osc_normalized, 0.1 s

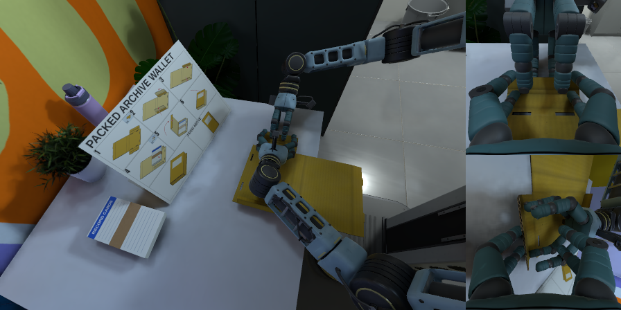R 494 -116 46, 1 81 -59, 0 59 81, 52, tips 18 -37 131, 19 30 131, -19 31 131, -19 -38 131. L 494 -109 30, -1 -89 -46, -100 1 0, 79, tips 18 48 131, 19 -48 131, -19 -48 131, -19 49 131. Base. Camera 451 286 644, 25 -43 -87, -95 -29 -13

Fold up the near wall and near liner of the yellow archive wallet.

[0.000, 0.024, 0.018, -0.016, 0.004, 0.000, 0.32, 0.000, 0.000, 0.000, 0.000, -0.026, -0.003, 0.000, -0.026, -0.003, 0.000, 0.000, 0.000, 0.000, 0.000, 0.000, 0.000, 0.000, 0.000, -0.42, 0.000, 0.000, 0.000, 0.000, 0.000, 0.000, 0.000, 0.000, 0.000, 0.000, 0.000, 0.000, 0.000, 0.000, 0.000]
